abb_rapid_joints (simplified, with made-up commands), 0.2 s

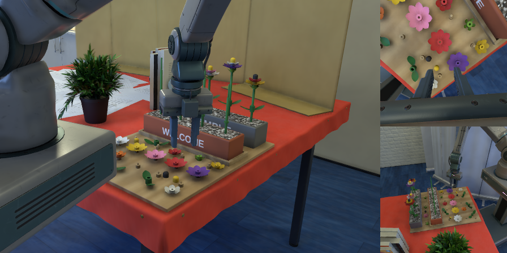R joints -104 -56 -120 132 -80 43 3, 400 -153 105, 6 4 -100, 63 -77 1, 36. Torso joints 563. Base. Camera -351 -485 442, 86 37 -34, 40 -91 4
MoveAbsJ [-103.6,-55.8,-120.1,132.0,-79.7,42.7,3.0], v10, fine, tool0;
g_MoveTo 36.2;
Set_torso [563.4];
Set_base [0.0,0.0,0.0];

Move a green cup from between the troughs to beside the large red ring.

MoveAbsJ [-103.4,-52.4,-114.3,126.3,-68.6,46.8,5.3], v400, fine, tool0;
Set_base [-0.2,0.0,0.0];
